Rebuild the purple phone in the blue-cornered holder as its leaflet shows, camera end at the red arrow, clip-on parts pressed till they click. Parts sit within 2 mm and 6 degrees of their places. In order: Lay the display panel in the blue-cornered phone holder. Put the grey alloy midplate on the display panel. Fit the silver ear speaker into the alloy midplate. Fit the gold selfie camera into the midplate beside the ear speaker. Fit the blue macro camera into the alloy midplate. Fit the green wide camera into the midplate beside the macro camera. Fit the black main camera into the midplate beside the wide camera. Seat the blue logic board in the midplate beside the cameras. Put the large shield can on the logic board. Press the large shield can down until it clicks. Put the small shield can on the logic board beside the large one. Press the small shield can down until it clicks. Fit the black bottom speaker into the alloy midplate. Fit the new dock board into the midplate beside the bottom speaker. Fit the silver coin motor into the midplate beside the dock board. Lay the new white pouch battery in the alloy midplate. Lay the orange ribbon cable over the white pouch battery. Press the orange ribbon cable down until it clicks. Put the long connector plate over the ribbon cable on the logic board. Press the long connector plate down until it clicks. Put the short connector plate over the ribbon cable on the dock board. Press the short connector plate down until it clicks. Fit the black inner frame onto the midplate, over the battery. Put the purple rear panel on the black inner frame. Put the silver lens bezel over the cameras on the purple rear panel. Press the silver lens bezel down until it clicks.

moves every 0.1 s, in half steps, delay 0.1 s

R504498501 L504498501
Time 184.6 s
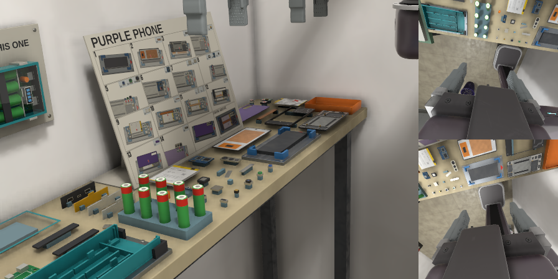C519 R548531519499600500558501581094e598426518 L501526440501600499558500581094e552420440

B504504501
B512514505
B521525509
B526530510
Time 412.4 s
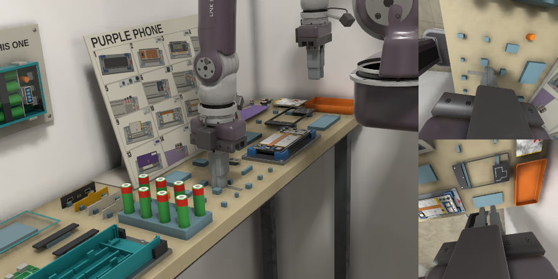C519 R561573570500600500555500583012e586457543 L497603476496600502420496560000e513477467

L508502492
L508502492
Re500500498 L508502492e490500506
L508502492
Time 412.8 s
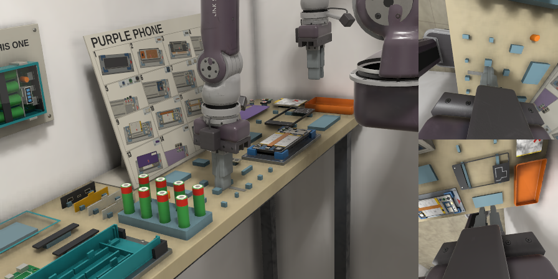C519 R561573570500600500555500583012e586457543 L498603475496600502420496560000e513476466

L508502492
L510502492
L510502492
L510502492
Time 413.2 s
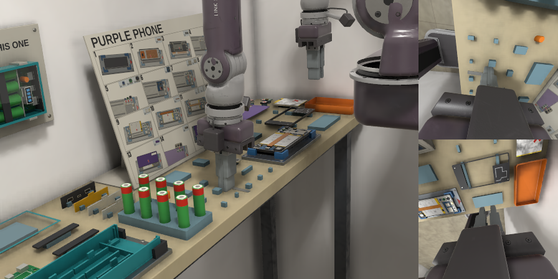C519 R561573570500600500555500583012e587457543 L500603474496600502420496560000e512476467

L510502492
L510502492
L510502492
L513502489
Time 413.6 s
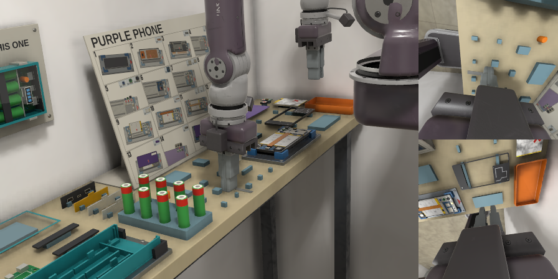C519 R560573570500600500555500583012e587457543 L502603473496600502420496560000e513476467

L509502490
L508502492
L508502494
L510502492
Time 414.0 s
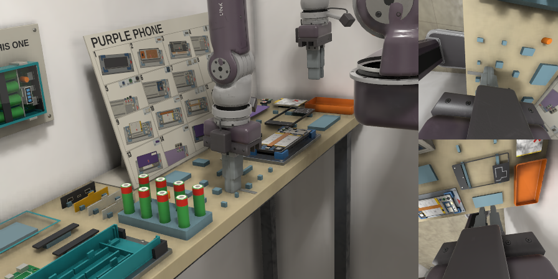C519 R561573570500600500555500583012e587457543 L503603472496600503420495560000e513475466

L513502489
L510502492
L507502496
hold
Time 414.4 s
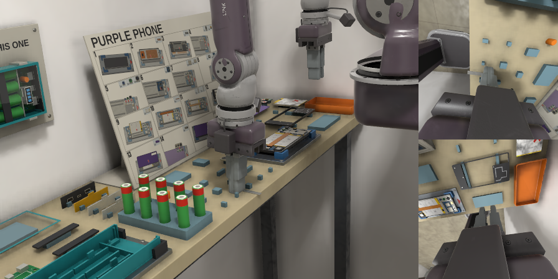C519 R561573570500600500555500583012e587457543 L505603470496600502420496560000e513475466

hold
hold
L505502495
L508502494
